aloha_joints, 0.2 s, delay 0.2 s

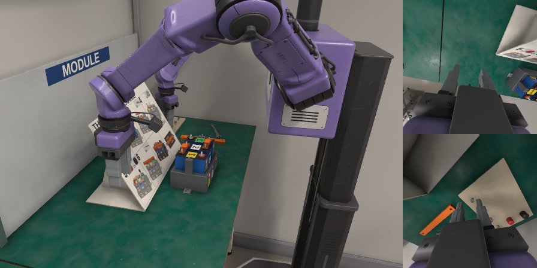R joints 115 35 24 92 -48 -50 -11, 518 -300 871, 0 0 -100, 82 -57 0, 29. L joints 149 43 11 110 -39 -63 43, 467 337 1013, 0 0 -100, -3 -100 0, 46. Torso joints 821. Base. Camera 195 943 1435, 12 -89 -44, -99 -15 3
[2.598, 0.757, 0.189, 1.924, -0.688, -1.106, 0.744, 0.49, 2.013, 0.609, 0.419, 1.604, -0.835, -0.867, -0.187, 0.31, 0.821, 0.000, 0.000, 0.000]

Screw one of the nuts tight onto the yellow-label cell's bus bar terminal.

[2.596, 0.757, 0.190, 1.922, -0.687, -1.106, 0.743, 0.49, 2.000, 0.601, 0.428, 1.577, -0.826, -0.873, -0.198, 0.31, 0.821, 0.000, 0.000, 0.000]
